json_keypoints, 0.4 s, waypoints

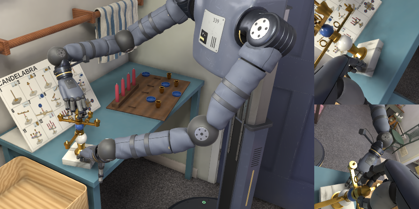R 545 -185 214, 0 0 -100, -22 98 0, 25, tips 14 27 124, 24 67 126, 6 67 126, -10 42 64, -22 40 59. L 527 -67 32, 13 -15 -98, -13 98 -17, 96, tips 15 12 123, 21 -106 124, 4 -107 125, -13 -107 122, -28 -104 102. Base. Camera 735 935 882, -36 -79 -49, -91 40 3
{"right": {"points": [544.4, -185.4, 333.9, 549.7, -207.3, 213.9, 539.7, -163.3, 213.9], "thumb": [14.4, 26.7, 124.3], "index": [24.1, 66.7, 125.5], "middle": [6.3, 67.0, 125.8], "ring": [-10.1, 41.9, 63.9], "little": [-21.8, 39.5, 58.7]}, "left": {"points": [511.8, -49.0, 149.7, 519.2, -10.8, 22.2, 534.5, -124.1, 41.9], "thumb": [15.0, 12.1, 123.0], "index": [21.1, -105.9, 123.8], "middle": [4.0, -106.5, 125.3], "ring": [-12.6, -106.9, 121.5], "little": [-28.2, -104.4, 102.2]}, "base": [0.0, 0.0, 0.000]}

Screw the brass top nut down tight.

{"right": {"points": [545.1, -185.3, 333.9, 562.2, -199.7, 213.9, 527.9, -170.5, 213.9], "thumb": [14.5, 26.0, 124.4], "index": [24.1, 66.8, 125.5], "middle": [6.3, 67.0, 124.9], "ring": [-10.1, 40.9, 64.8], "little": [-21.6, 39.5, 58.9]}, "left": {"points": [512.1, -49.6, 146.6, 518.6, -9.6, 19.6, 534.1, -123.2, 37.6], "thumb": [15.0, 12.0, 123.1], "index": [21.1, -105.7, 124.2], "middle": [3.6, -103.7, 126.4]}}
